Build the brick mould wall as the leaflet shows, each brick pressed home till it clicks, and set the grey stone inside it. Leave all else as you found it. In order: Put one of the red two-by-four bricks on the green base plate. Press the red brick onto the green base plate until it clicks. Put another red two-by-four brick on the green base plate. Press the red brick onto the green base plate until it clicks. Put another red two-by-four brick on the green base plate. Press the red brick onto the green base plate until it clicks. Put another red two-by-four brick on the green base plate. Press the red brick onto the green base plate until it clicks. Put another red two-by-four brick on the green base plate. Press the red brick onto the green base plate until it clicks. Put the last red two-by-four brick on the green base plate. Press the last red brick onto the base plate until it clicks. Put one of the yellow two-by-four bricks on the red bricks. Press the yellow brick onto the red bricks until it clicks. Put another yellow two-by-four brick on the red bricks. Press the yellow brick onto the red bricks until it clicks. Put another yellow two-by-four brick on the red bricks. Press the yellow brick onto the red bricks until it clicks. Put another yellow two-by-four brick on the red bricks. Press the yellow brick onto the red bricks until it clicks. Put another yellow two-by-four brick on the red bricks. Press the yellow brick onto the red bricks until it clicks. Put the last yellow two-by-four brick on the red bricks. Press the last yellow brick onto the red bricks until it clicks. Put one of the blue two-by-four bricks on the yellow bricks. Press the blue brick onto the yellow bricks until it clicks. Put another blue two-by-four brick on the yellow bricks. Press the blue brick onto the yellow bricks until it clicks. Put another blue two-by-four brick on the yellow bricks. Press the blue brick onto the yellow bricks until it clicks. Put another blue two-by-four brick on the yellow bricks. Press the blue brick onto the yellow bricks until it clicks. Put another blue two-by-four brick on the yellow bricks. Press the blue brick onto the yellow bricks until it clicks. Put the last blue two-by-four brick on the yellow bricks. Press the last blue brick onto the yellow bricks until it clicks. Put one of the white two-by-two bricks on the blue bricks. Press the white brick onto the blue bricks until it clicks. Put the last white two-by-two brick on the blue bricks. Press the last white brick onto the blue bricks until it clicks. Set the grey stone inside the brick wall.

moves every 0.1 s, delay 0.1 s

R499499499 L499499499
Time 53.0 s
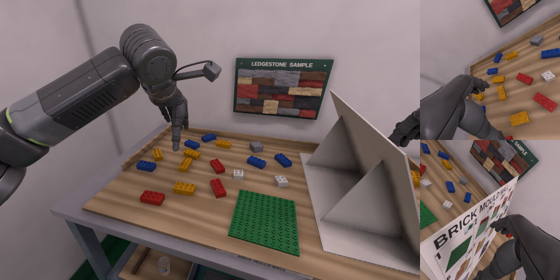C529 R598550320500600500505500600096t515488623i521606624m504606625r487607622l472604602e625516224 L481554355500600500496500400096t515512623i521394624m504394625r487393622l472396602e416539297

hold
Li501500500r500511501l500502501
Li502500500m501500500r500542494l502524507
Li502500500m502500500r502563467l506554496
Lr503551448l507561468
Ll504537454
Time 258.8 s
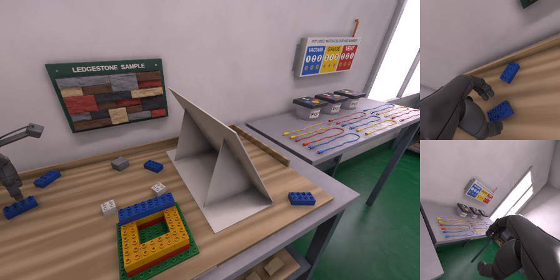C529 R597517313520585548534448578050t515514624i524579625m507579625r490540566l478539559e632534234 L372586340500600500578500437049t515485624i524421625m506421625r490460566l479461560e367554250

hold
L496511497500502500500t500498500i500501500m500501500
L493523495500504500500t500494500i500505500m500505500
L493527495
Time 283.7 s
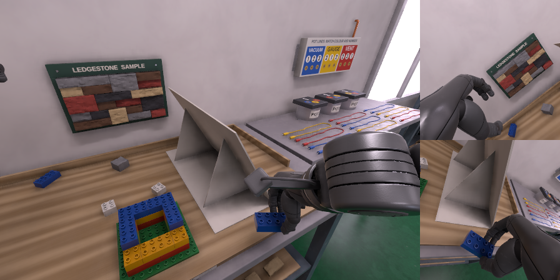C529 R533578309500600500501500600027t514524624i524565625m507565625r490541557l478541552e613530268 L413516322484585549526552419050t515485624i524421625m506420625r490460566l478461560e370535250

R441496481499491500500e450481529
R439497489499487500500r499501499e450487527
R439497495500485501500e450491523
R440498500500485501500
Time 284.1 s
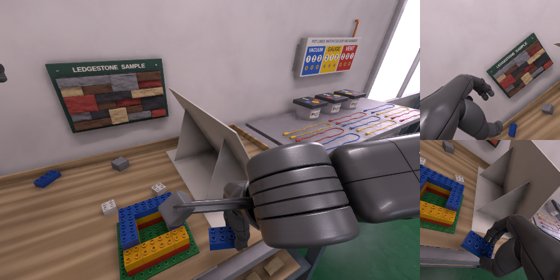C529 R509577302501600500488500599027t514524624i524565625m507565625r490542556l478542551e594522280 L413517322484585549526552419050t515485624i524421625m506420625r490460566l478461560e371535249

R441498501500484501500
R440498501500484501500
R439499502500484501500
R446502502501487501500e456505510
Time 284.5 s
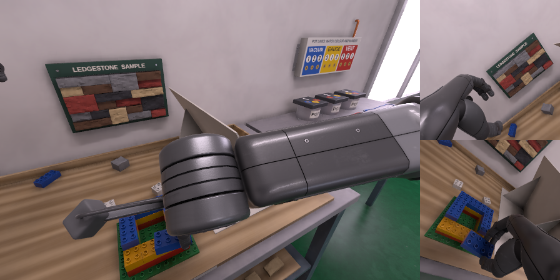C529 R484576303501600499467501594027t514524624i524565625m507565625r490542556l478542550e574521288 L413517322484585549526552419050t515485624i524421625m506420625r490460566l478461560e371535249

R459506501501491501500e466504506
R477507500501495501500
hold
R500500500
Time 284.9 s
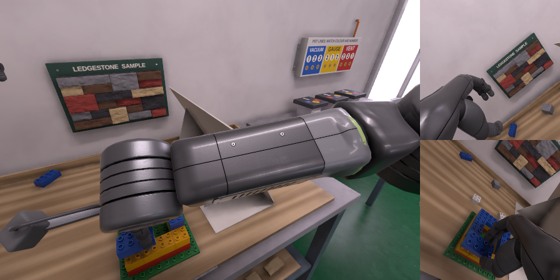C529 R470579304500600500456500590027t514524624i524565625m507565625r490542556l478542550e560523291 L413516322484585549526552419050t515485624i524421625m506420625r490460566l478461560e371535249

hold
R501499499
hold
hold
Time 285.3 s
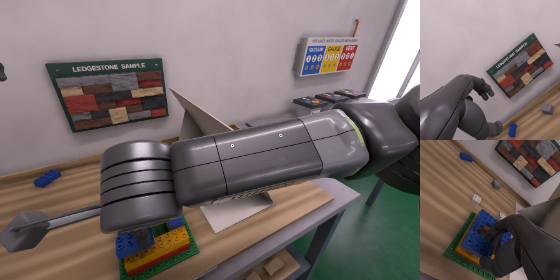C529 R469579304500600500456500590027t514524624i524565625m507565625r490542556l478542550e560523291 L413516322484585549526552419050t515485624i524421625m506420625r490460566l478461560e371535249

hold
R502499499
hold
R502499499
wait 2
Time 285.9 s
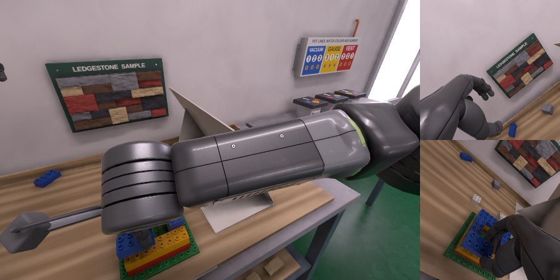C529 R470579304500600500456500590027t514524624i524565625m507565625r490542556l478542550e560523291 L413516322484585549526552419050t515485624i524421625m506420625r490460566l478461560e371535249

R502508501499498501500
R503516502499497502500
R503516502
R501509501
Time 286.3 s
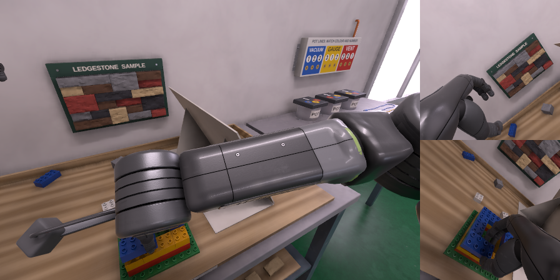C529 R470583305499600499454500589027t514524624i524565625m507565625r490542556l478542550e561526292 L413516322484585549526552419050t515485624i524421625m506420625r490460566l478461560e371535250

R500505500
R500504500
hold
hold
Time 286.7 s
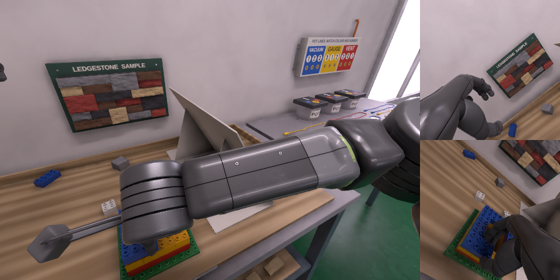C529 R470586305498600499454500589027t514523624i524565625m507565625r490542556l478542550e561528293 L413516322484585549526552419050t515485624i524421625m506420625r490460566l478461560e371535249

hold
Rt501508499i500496499m500496499
R501499500t499500500i499500500m500499500
R501498499t500499500i500501500m500501500
R501497499t500499500i500502500m500502500
R501491499t500499500i500502500m500503500
R501485499499500500500t500498500i500503500m500503500
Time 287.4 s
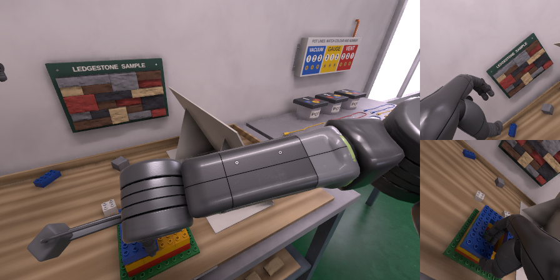C529 R470585305498600499454500589031t514521624i524567626m507567625r490542556l478542550e561528293 L413516322484585549526552419050t515485624i524421625m506420625r490460566l478461560e371535249

R501482497497500497500t500492500i500510500m500510500r500500503l500499503
R500484492494500495500i500511500m500511500r500499504
R500490478494500495500t501495500r500498507l501498506e490488495
R500498467496501497500l501499503
